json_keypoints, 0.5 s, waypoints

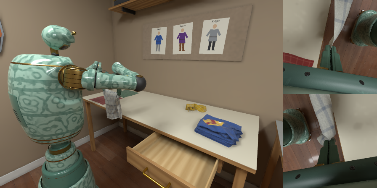R 447 -82 1014, 11 16 -98, 99 -4 11, 1. L 453 137 1016, 11 -18 -98, -99 -2 -11, 2. Base. Camera -210 -888 1320, 72 63 -29, 66 -75 -1
{"right": {"points": [433.2, -101.2, 1132.0, 436.4, -81.2, 1013.3, 457.4, -82.0, 1015.6]}, "left": {"points": [439.9, 158.0, 1133.4, 442.3, 136.7, 1014.9, 463.8, 137.1, 1017.2]}, "base": [0.0, 0.0, 0.000]}

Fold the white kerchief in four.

{"right": {"points": [441.0, -94.1, 1033.1, 435.8, -80.9, 913.5, 456.0, -81.3, 914.3]}, "left": {"points": [447.2, 152.3, 1034.4, 442.3, 138.7, 914.8, 462.3, 138.9, 915.7]}, "base": [-0.1, 0.0, 0.000]}
